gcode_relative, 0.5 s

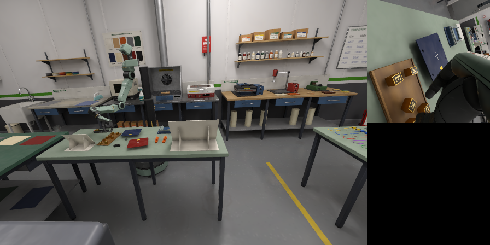R 313 526 78, -4 45 -89, -100 -9 0, 17, tips 20 31 149, 20 82 150, 8 52 89, -13 48 79. Base. Camera -248 2131 730, -14 -91 -38, -98 18 -6

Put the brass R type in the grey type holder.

G91 G1 X-6.2 Y7.0 Z-18.7 A1.5 B0.3 C9.7 S16.4
